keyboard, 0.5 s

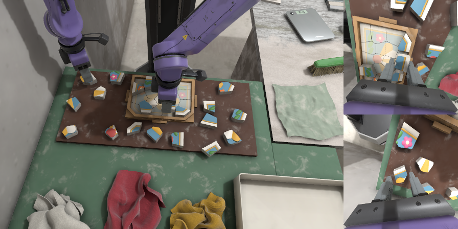R -260 642 499, 0 100 0, 44 0 -90, 46. L 15 627 377, -1 100 0, -6 0 -100, 36. Camera 704, 4 88 47, 100 -5 0

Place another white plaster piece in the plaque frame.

R> f18 L> d3 f23 s2 x10
